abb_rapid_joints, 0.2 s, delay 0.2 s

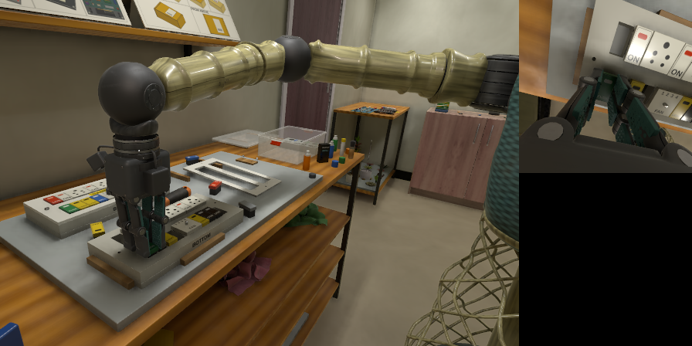R joints 95 26 79 75 96 82 95, 897 -85 855, 0 0 -100, -73 -69 0, 19. Torso joints 569. Base. Camera 841 388 1138, -26 -91 -34, -97 25 5
MoveAbsJ [94.6,25.8,78.6,74.9,96.4,82.0,94.8], vmax, fine, tool0;
g_MoveTo 19.4;
Set_torso [568.5];
Set_base [0.0,0.0,0.0];

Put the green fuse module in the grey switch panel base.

MoveAbsJ [93.5,25.5,78.0,74.3,95.9,81.0,94.6], vmax, fine, tool0;
g_MoveTo 9.8;
